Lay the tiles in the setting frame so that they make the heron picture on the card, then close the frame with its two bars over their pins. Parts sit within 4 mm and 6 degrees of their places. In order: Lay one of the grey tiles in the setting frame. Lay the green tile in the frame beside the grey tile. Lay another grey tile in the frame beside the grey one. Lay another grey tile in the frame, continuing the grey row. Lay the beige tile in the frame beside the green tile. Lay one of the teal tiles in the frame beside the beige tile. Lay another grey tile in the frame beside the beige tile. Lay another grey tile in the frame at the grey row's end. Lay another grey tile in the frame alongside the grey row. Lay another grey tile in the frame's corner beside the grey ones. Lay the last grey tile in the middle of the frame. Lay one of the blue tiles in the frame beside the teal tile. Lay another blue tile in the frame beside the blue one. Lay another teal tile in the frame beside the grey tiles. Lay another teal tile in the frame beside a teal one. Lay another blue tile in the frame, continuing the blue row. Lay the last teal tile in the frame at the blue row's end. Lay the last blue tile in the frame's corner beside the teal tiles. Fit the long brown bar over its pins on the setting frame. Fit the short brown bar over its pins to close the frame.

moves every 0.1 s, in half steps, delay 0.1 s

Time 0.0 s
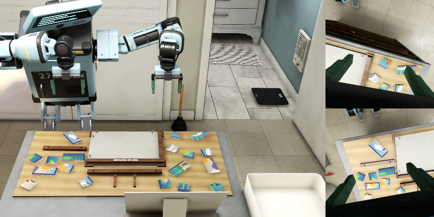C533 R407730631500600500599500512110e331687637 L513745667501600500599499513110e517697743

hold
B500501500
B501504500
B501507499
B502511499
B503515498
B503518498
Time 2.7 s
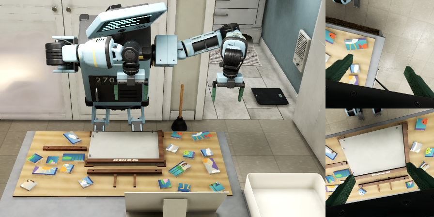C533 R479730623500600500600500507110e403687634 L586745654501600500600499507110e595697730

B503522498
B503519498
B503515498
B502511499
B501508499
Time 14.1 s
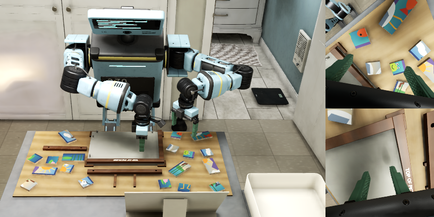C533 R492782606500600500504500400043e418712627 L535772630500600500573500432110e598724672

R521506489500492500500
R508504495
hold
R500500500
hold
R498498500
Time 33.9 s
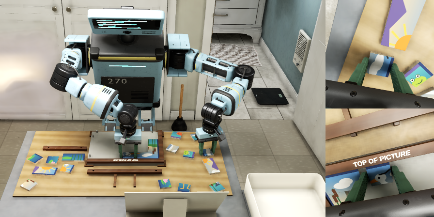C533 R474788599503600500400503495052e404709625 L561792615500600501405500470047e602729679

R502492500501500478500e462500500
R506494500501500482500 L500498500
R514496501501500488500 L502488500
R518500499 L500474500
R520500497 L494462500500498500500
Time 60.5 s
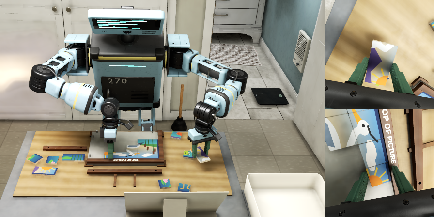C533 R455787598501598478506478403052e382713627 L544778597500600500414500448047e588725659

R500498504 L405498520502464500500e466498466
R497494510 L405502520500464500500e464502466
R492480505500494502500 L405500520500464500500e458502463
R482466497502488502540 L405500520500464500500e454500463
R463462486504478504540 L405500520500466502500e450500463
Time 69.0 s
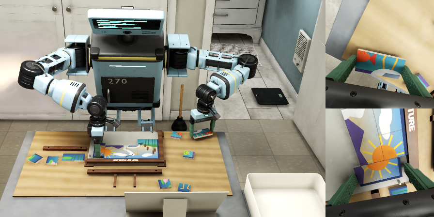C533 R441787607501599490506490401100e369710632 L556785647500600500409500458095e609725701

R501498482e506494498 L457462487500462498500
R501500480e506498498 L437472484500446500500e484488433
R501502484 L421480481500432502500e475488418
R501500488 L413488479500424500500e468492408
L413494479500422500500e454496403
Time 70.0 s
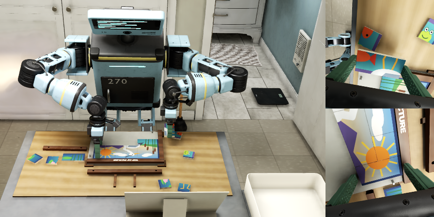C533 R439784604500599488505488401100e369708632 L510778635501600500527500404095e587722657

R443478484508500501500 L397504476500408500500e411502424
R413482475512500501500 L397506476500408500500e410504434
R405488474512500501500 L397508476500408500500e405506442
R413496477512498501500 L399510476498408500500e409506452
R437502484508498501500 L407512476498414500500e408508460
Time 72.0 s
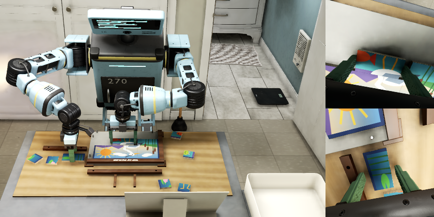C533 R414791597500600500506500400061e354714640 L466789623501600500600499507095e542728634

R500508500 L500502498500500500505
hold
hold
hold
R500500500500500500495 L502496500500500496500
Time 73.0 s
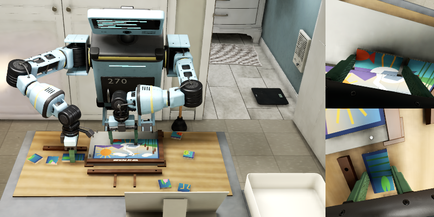C533 R414791597500600500506500400047e354714639 L468787623508600500599492507100e540726633

L518500497
L516500499
L510500499
hold
L496498500
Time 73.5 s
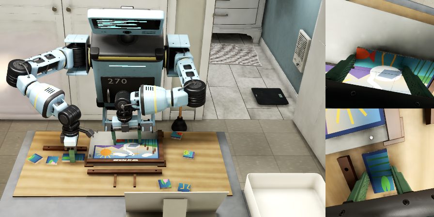C533 R414791597500600500506500400047e354714640 L471787623508600500599492507100e543726634

L490494501
L494478496
R500498500 L507464488500502500463
R500488500 L526462474e522472503
R500474500 L543470457498504502500
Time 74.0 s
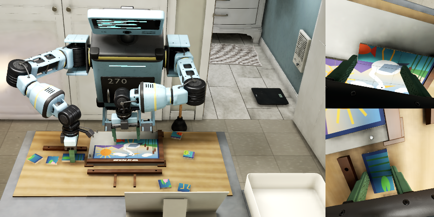C533 R414790597500600500506500400047e354714640 L474780618508600500600492506072e544722634

R506460502 L558478440496506504500
R512452505 L569482428496508504500
R525456512 L577490421498510504500
R539464520498500500500e518472493 L581496417496510504500
R554474527 L581500415496510504500
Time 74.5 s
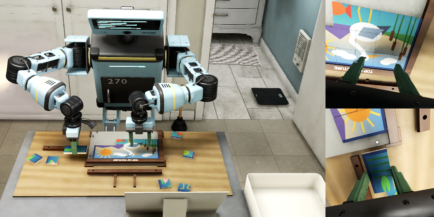C533 R421779601500600498506498400047e355708640 L494777598504600496600496498063e557721638

R566480534496502500500 L581502415496510504500
R574490539496500500500 L581504415496510502500e521502509
R578494539 L584504413494510502500e516498507
R576498541498500498500 L582506413494508504500
R576500541496500498500 L581510415494508504500
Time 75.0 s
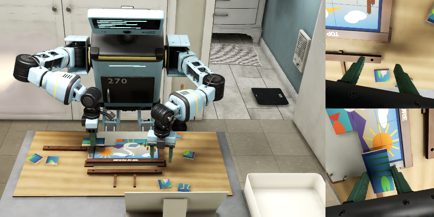C533 R439777610500600496506496400047e367705634 L514778577500600493599499490063e563722640

R578500541496500500500 L575512421494510502500
R578500539496500500500e571486478 L569514428494508502500
R578500539496500500500 L556512439496506502500
R578500541496500500500 L543510453496506500500
R578506541496500498500 L526510470
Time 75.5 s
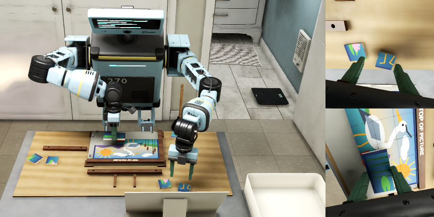C533 R463777622500600491506491401047e386702628 L533782558497599490598501482063e557725638

R578506539496500498500 L513506483498502500500
R578508541496500500500 L506502492
R576508541496500500500e584496499
R572508539496500500500
R566508534496500500500
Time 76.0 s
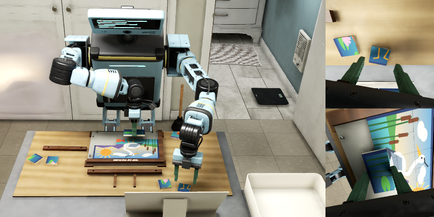C533 R482780632500599488506488401047e409702627 L534782557497599489598501482063e556726637

R554508527496500498500
R541508521
R527506514
R515504509
hold
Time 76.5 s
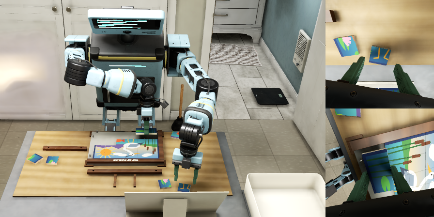C533 R492781638501599486505486401047e420704628 L534782557497599489598501482063e556726637

R502500500498500500500
hold
hold
R498514502500500502500 L498516498
R498528502 L496532498
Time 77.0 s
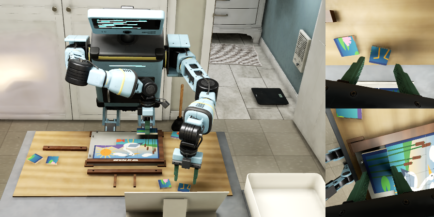C533 R492783638501599485505485401047e421705629 L534783557497599489598501482063e555726637

R502528500 L496540500498500500500
R506520500 L500536500
R506512500 L502526500
R504506500500500500510 L500516500500500500480
R502502500500500500505 L498508500
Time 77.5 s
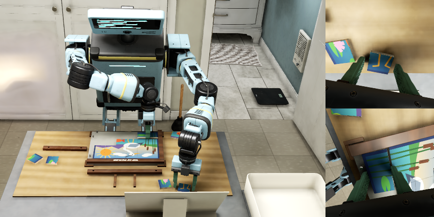C533 R493788638500599485506485401055e422708628 L533792557497599488598501482048e555731637

L500504500
hold
L502498500
R502500494 L500488500500500500496
R505500490 L500474500
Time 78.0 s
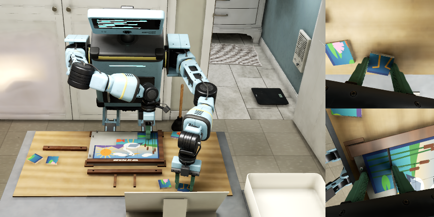C533 R493788637500599485505485401052e423708628 L533790557497599488598501482047e555731637

L498462506500504500500e510474499
R502500498 L497456514502510498500
R500498502 L490458529502522496500
R496494506 L485466547502536496500
R490478503 L480476565504552496500
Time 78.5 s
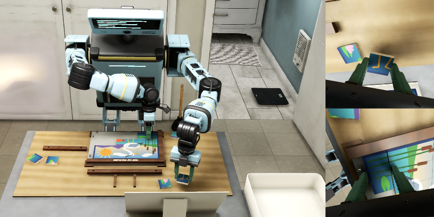C533 R493787637500599485505485401052e423708628 L531781563498599489594499466047e562724640

R482462495500500500511 L475482579506564494500
R463460484502504500500 L469490586506570494500e546488527
R440466472504506500500 L464496588506574494500e541488525
R416476461504508500500e410482492 L460500588506576494500
R401484450506510498500e392486495 L458502588506576496500
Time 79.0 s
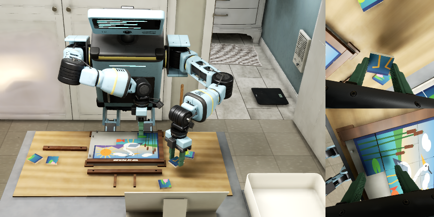C533 R480778631500599487502487401063e407702627 L523778586498600495553497415047e574722646

R396488439506512498500 L457498583506576498500
R394498433508512501500 L453504581506576498500
R399500423506512500500 L447500575506576498500
R407500416506512500500 L443500573506574498500
R416500409506512500500 L439502570506574500500
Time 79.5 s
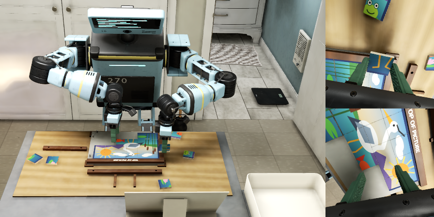C533 R453777612500600494490494401063e379704630 L510778607499600501484501401047e575722648

R424502401506512500500 L438506566506574502500
R432502400506510500500e478512505 L432508562506576502500e463502476
R442502404506510500500 L430508558506574502500e458500473
R455500419504508500500 L426508555506574504500e448506471
R468498438502506500500 L424510555506574506500e444510472
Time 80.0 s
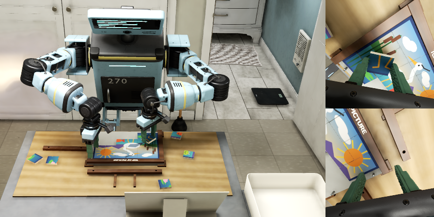C533 R434777585500600500480500402063e373708630 L489780625499600508419504442047e565723641

R481500459500504502500 L427512552506570506500
R490500475 L431508544504564506500
R495502492500502500500 L444510535504552504500
L456508527504540504500
L471504518502526504500
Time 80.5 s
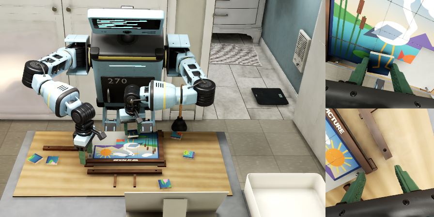C533 R432777580500600500478500402063e374709630 L474783635500599512401501486047e551727636

L483502511500514502500
L494502504500506502500
hold
hold
hold
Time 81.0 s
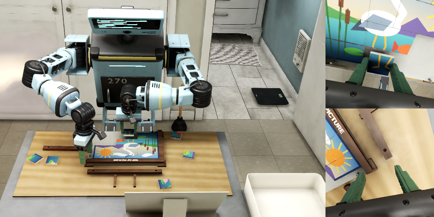C533 R432777580500600500478500402063e374709630 L472783636499599512400500493047e549728635

L500512502502500498500
L500522504504500498500
L500524500
L500520496
L500514496
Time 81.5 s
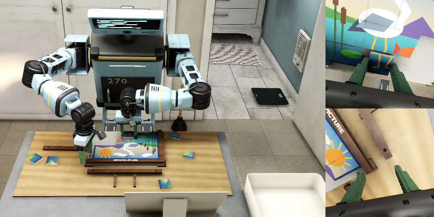C533 R432777580500600500478500402063e374709630 L472788636500599514400501493047e548731635

L500506498500500500510
L500502498500500500505
hold
hold
L500498500498500498500
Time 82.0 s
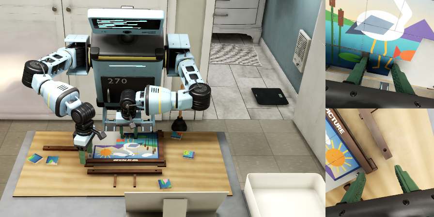C533 R432777580500600500478500402063e374709630 L472789636500599514400501493052e548731635

L502496500493500490500
L502494500485502479500e463468490
L504494500483502477500
L508494501487500481500
L514498501493500490500
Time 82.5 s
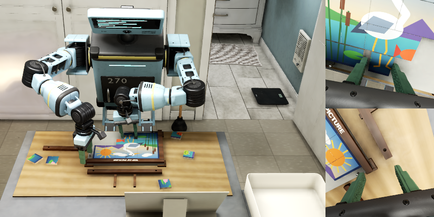C533 R432777580500600500478500402063e374709630 L473787636516599502402516493052e541725633

L518498501
L520500501
L516500501
L508500501
L504500500500500498500
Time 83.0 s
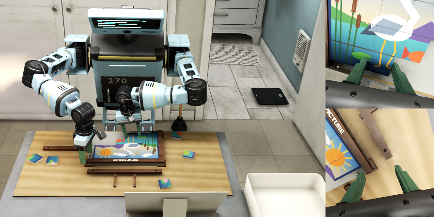C533 R432777580500600500478500402063e374709630 L476787636516599501402516493053e544725634

L498498500
L492494500
L496478496500494500500
L506464492498486500511
L525462482494472502500
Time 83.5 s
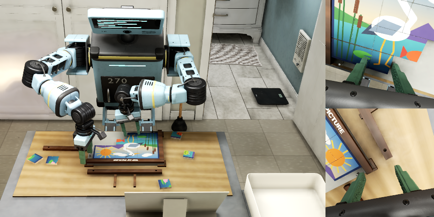C533 R432777580500600500478500402063e374709630 L477782635516599501402516485063e544722634

R502500500 L542470475494454502500
R508500502 L559476462492436503500
R515500509 L571484454488422503500e575484525
R533500524498500496500 L577492451488414503500e574488529
R552498537498500494500 L581496447488410503500e574494533
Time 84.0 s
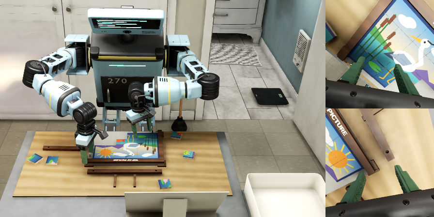C533 R437777584502600499478500402063e375709630 L495777623512599502434509425063e561719639

R571498551499500492500 L584498445490408503500
R588498562499500492500 L586498445490408503500
R598500568499500490500 L583500447490408503500
R602500573499500488500 L583502447492406503500
R602500575497500488500e551492491 L584500445492406503500e542500531
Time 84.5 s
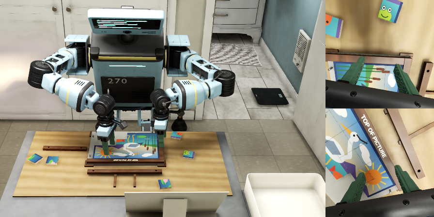C533 R460777600510600498478500402063e383708628 L516777610508600502508501400063e577720649

R604500575497500488500e559490492 L584500445494408504500e538496530
R604500575499500488500e565494492 L583500447494408504500e530500526
R604500573499500488500 L583500447496408504500e525506522
R604504575499500490500 L579500449496412504500e517506515
R604506573497500490500 L571500452496420504500e509500509
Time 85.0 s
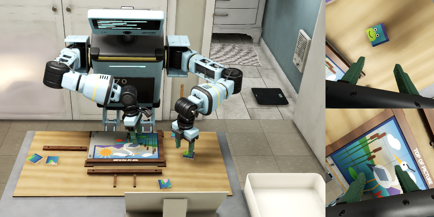C533 R491777622520598495478500402063e402706626 L540777594502600501586499449063e585721655

R604508575497500488500 L559500462498434502500
R602512573499498488500 L546500473498450502500
R596512568499498488500 L529500482498468500500
R586510562497500490500 L517500489500482500500
R571510553497500492500 L506500494500492500500
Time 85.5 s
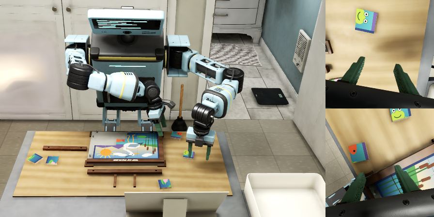C533 R515780639529595493478499402063e425709629 L550777589500600501598500481063e585721656

R556510540498500494500
R535508524500500496500
R519504515500500496500e512514503
R508502506e504510500
R502500502e502504500
